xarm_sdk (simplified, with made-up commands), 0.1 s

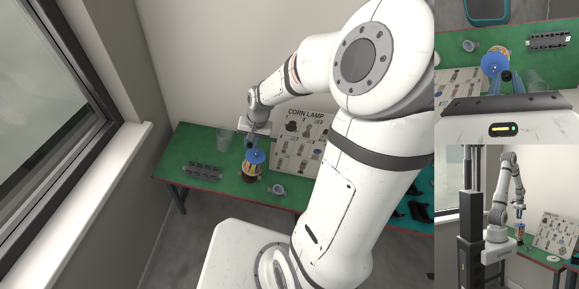R 437 177 991, 1 1 -100, -6 100 1, 22. Base. Camera -6 172 1547, 58 18 -80, 30 -95 0
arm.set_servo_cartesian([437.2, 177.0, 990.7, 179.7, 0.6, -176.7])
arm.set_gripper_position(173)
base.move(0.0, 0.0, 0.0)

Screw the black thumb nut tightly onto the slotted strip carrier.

arm.set_servo_cartesian([433.1, 149.3, 987.8, 179.7, 0.6, -171.6])
arm.set_gripper_position(3)
